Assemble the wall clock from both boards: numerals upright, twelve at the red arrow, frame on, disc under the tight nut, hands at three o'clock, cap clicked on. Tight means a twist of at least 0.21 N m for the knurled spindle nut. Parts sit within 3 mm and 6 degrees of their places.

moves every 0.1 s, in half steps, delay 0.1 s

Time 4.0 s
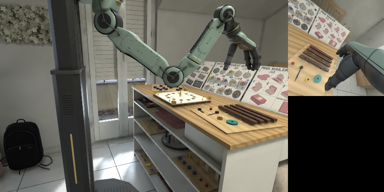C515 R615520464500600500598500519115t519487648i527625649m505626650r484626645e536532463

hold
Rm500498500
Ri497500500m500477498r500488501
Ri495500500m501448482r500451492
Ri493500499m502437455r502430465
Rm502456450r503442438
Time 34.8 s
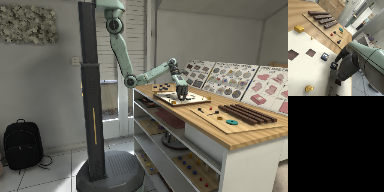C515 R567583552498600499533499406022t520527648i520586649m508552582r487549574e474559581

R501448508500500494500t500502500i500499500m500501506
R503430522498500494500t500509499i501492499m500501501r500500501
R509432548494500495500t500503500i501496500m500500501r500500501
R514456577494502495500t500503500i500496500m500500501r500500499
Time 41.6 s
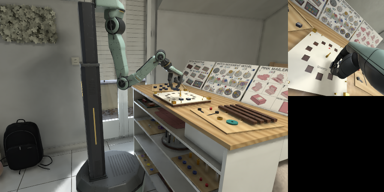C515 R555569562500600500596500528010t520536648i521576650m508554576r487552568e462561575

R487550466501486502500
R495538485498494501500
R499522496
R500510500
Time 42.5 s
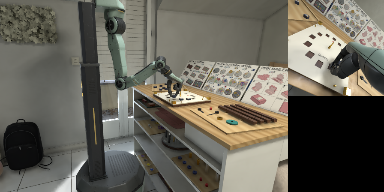C515 R554578557501600499594499535010t520536648i521576650m508554576r487552568e457562576

R495518504492498482500
R496508501
R500504500501500502500
R500506500502500508500t501508498i501492498
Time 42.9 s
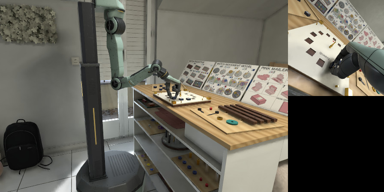C515 R553582557511599495593491536010t520536648i521576650m508554576r487552568e451562579

R502504499506500513500t500503499i500497499
R504504499507500515500t500499500i500501500
R503504497504500511500
R503504497502500508500t500499500
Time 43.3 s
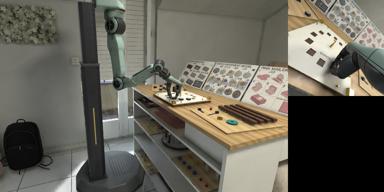C515 R554583557502600498593498536012t520535648i521578650m508554576r487552568e456562577

Rt500499500i500501500
Rt500497500i499503500
Rt500494500i499506500m500499504r500499503
Ri499507500m500499508r500499506
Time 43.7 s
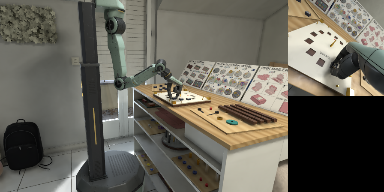C515 R554583557500600499593500536014t520533648i521579649m508554576r487552568e457562576

Ri499508500m500498509r500499506
R501492502m500500506r500499506
R501470502i499504501m500500505r500498505
R502448512502502499500i500499500r500498504
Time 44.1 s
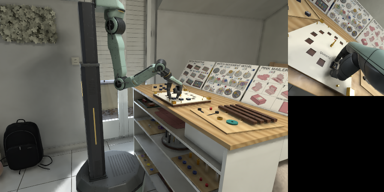C515 R554582557500600499593500536022t520529648i519587649m508552586r487550576e458562576

R503434537503506501500i500497500m500500503r500499503
R502440565501512502500i500496500
R503458587500516500500
R502478598500516500500
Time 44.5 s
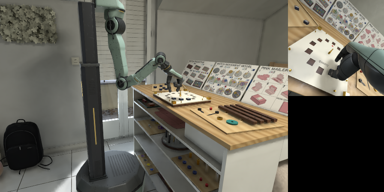C515 R554569567500600500596500530021t520528648i520585650m508552589r487549580e460562577

R502490598500516500500
R503498596502516499500
R503502596502516499500
R503502596502516499500
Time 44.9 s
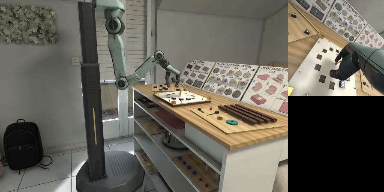C515 R555567589500600499599500517021t520528648i520584650m508552589r487549580e458562581

R503504596502516499500
R503504596502516499500
R501504596502516499500
R502506600500516500500
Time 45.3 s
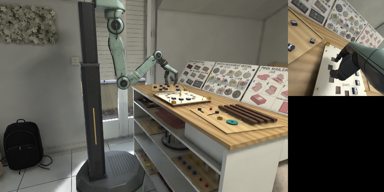C515 R555568610500600500600500504021t520528648i520584650m508552589r487549580e460562585

R504506606500518500500
R504506612502518499500
R502506619502520499500
R503506623502520499500
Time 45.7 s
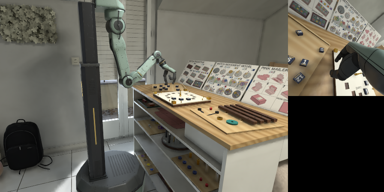C515 R556569634500600500599500490021t520528648i520584650m508552589r487549580e467560595

R503506623500520500500
R503506623500520500500
R503504623502520499500
R505504620502520499500
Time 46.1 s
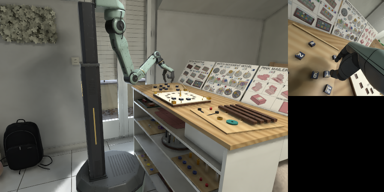C515 R557571661500600499597500474021t520528648i520584650m508552589r487549580e476553612

R503504616503520501500
R502504611503520501500
R503504602502518499500
R503504594502514499500
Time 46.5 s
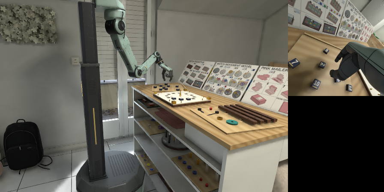C515 R557572686500600499591500459021t520528648i520584650m508552589r487549580e482542631

R502506585502514499500
R502508573502512499500
R502508565502510499500
R502510560502510499500
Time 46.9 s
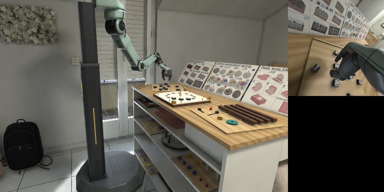C515 R558574704500600499586500449021t520528648i520584650m508552589r487549580e486530645

R502516552502508499500
R502524539500506500500
R502522525
R501514510502502499500
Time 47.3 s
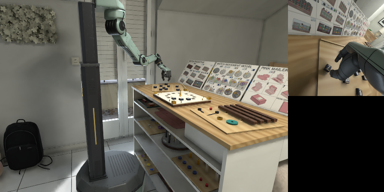C515 R558578715500600499583499444021t520528648i520584650m508552589r487549580e488519654

R500508500
R499502498
hold
hold
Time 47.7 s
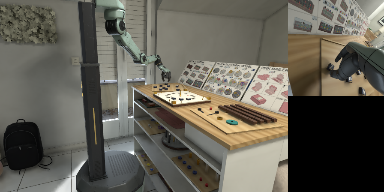C515 R558579715500600500583500444021t520528648i520584650m508552589r487549580e488520654

R502516499500502500500
R502532499501504502500i500498500
R502532499t500504500i501495500
R500522500t500507500i501492500
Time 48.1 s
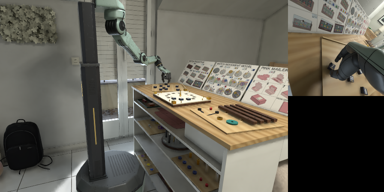C515 R558584715499600500582501442020t520528648i520583650m508552589r487549580e489518655

R500514500t500510500i501495500
Rt499503500i500495500
Rt500498500i500499500
Rt500502499i500494498m500500499r500500499
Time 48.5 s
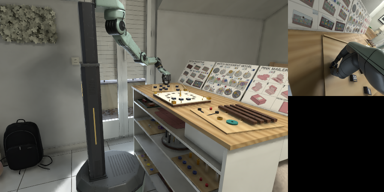C515 R558586715499600500582501442011t520535649i521578650m508552589r487549580e489517655

Rt501509498i501490497m500500496r500500496
Rt501513497i502489497
R500496500m500500496r500500496
R500478500t501512497m500500496r500500497
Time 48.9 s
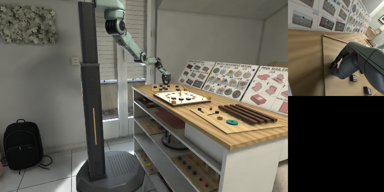C515 R559586715499600500582501442009t520535648i521575650m508552586r487549576e489517655

R499460496i501489497m500500496r500500497
R498458482500496500500m500500496r500501497
R498464467500492500500m500500496r500501497
R495470459500492500500
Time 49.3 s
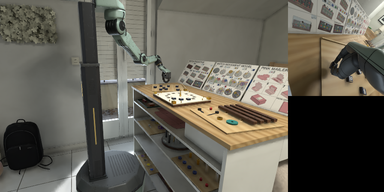C515 R558579713500600500583501444009t520535648i521575650m509552581r487549572e487524650

R495474451500490500500m500500497r500501497
R495482439498488501500
R493486431498488501500m500501498r500501498
R492488427498486501500
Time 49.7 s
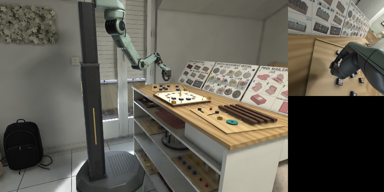C515 R557573701500600501587501451009t520535648i521575650m509552577r487551569e484536639

R492494416498482501500
R491500406500480500500
R490502396500480500500
R490502388498478501500
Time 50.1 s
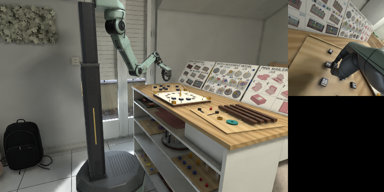C515 R555572682500600501593501464010t520535648i521575650m509553576r487551568e478549622

R490502382498476501500
R488502376498474501500
R485500375498474501500
R485500375500474500500
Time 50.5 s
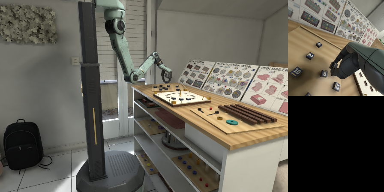C515 R552572656500600501598500482010t520535648i521575650m509553576r487551568e468558601

R486502378500476500500
R488502382498476501500
R490500388498478501500
R490500396498480501500
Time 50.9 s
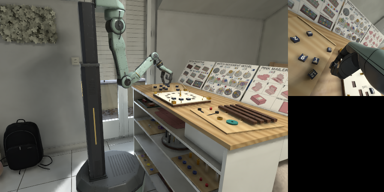C515 R550572629500600501600500502010t520535648i521575650m509553576r487551568e457562586

R490502402497480499500
R489502407499482498500
R490500411500482500500
R492500414498482501500
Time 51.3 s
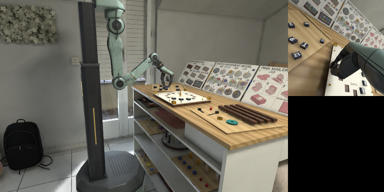C515 R547572608500600501599500517010t520535648i521575650m509553576r487551568e448562581

R492506414498484501500
R490512415498484501500
R491514419498484501500
R495520437498486501500
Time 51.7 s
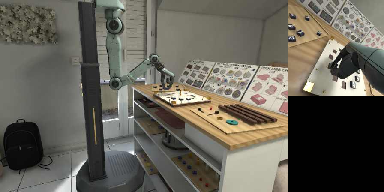C515 R545574589500600501595500530010t520535648i521575650m509553576r487551568e446562581

R497524459498492501500t502512497m500501499r500501499
R498520480498496501500
R498512494
R498508501
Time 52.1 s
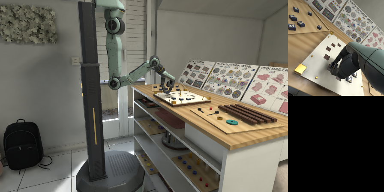C515 R545578581500600500593500536010t520535648i521575650m509554576r487552567e445562582

hold
hold
hold
R499510503493502490500
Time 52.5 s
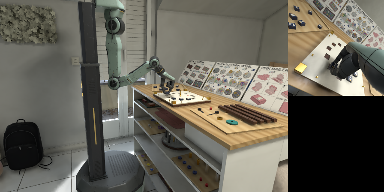C515 R545579581500600500594500535010t520535648i521575650m509554576r487552567e444562582

R497520503486502481500
R495518504489500485500
R496510501
R498506501501500502500
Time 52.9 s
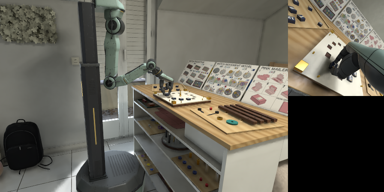C515 R544582581509599493593494535010t520536648i521575650m509554576r487552567e435562583

R500504500504500507500t501509498i501492498
R502504499506500513500t500503499i500497499
R504504499507500515500t500499500i500501500
R504504499506500511500
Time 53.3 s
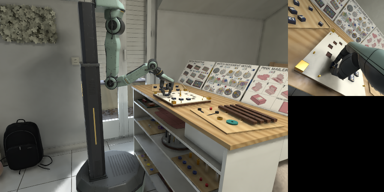C515 R544583582501600497594500535012t520535648i521577650m509554576r487552567e440562582

R503504497t500499500
R501504497501500502500i500501500
R500504500501500502500t500497500i499504500
Rt500494500i498508500m500499504r500498503
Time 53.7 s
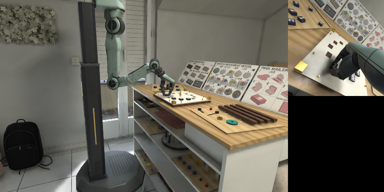C515 R544583581499600499594501535014t520533648i521577649m509554576r487552567e442562582

Ri498509500m500498508r500497507
Rt500498500i498510501m499498509r500497508
R500494500i499509501m499498505r500499507
R500476500500500500500i499507501m500499504r500500505
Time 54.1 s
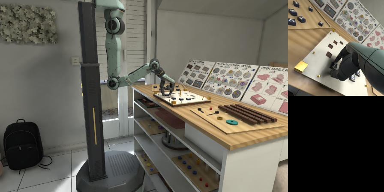C515 R544583581499600499594502535022t519528648i519586650m508552585r487548576e443562582

R506462511502502499500i500501500m500500503r500500504
R512460530504506499500i500496500m500501504
R518468551502510499500m500501502
R526478569500514500500m500501502
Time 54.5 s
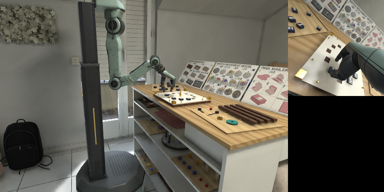C515 R547575587499600500595500531021t520528648i519586650m508552588r487548580e447562581

R532486582500518500500
R532492588500520500500i500499500
R533496590501520497500
R535500596501520497500
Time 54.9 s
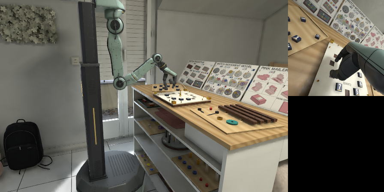C515 R554573606499600500599501516021t520528648i520585650m508552589r487548580e455562582

R539500603502520499500
R541500609500522500500
R542500611500524500500
R542498611502522499500
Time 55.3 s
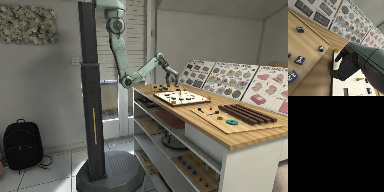C515 R563573630499600499600501499021t519528648i520585650m508552589r487548580e468560592

R541498609501522497500
R539498609501524497500
R540500611502524499500
R540500607502522499500
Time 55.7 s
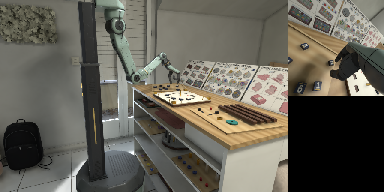C515 R572573654499600500598501481021t520528648i520585650m508552589r487548580e481553608

R539500603500520500500
R537502595500520500500
R532508586501518497500
R529514579501516497500
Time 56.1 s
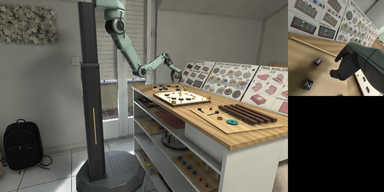C515 R579574676499600499594501466021t520528648i520585650m508552589r487548580e491542624

R523520560502512499500
R516524537502508499500
R507522517
R503514503
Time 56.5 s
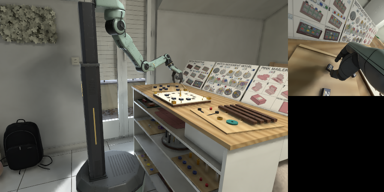C515 R583578686499600500591500459021t520528648i520585650m508552589r487548580e496535632

R499508498
R499506498
hold
hold
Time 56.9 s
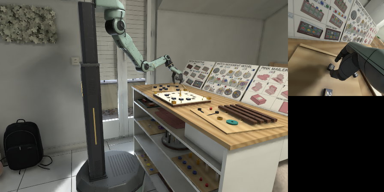C515 R583580686500600500591500460021t520528648i520585650m508552589r487548580e495535632

hold
R501514497500504500500
R501528497t500501500i500498500
R500530500500502500500t500504500i501495500
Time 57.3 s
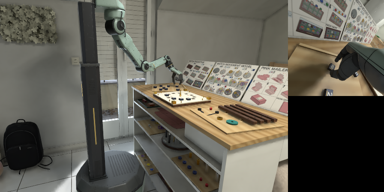C515 R583583685500600500591500458021t520528648i520584650m508552589r487548580e495535632

R500524500t500508500i501491500
R500514500t500509500i501495500
Rt500503500i500495500
Rt500499500
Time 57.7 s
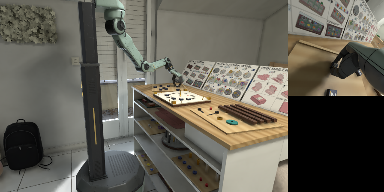C515 R583586685500600500591500458011t520535649i521578650m508552589r487548580e495535632

Rt501504499i501492498m500500498r500500498
Rt501510497i502489497m500500496r500500496
Rt501513497i502489497
R500496500t501514497i502489497m500500496r500500496
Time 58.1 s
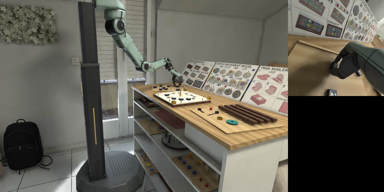C515 R583586685500600500591500458009t520535648i521575650m508552586r487548576e495535632

R500480500t501513497i501488497m500500496r500500497
R499462496t501512497m500500496r500500497
R491452478500496500500m500500496r500501497
R484452457500490500500
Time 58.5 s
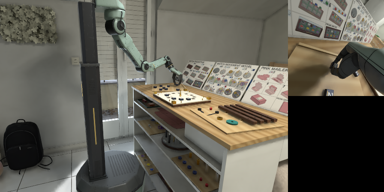C515 R583579683500600500591500459009t519536648i521576650m508553581r487549572e494537630

R478462438500484500500m500500496r500501497
R473472427500482500500
R470480417498480501500m500501497r500501497
R466490408498476501500
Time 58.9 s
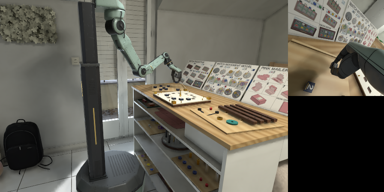C515 R577572668501600500596500471009t519536648i521576650m508553577r487550569e488547618

R463500396499474503500
R459502391499474503500r500501499
R458502389500474500500
R458502389500472500500
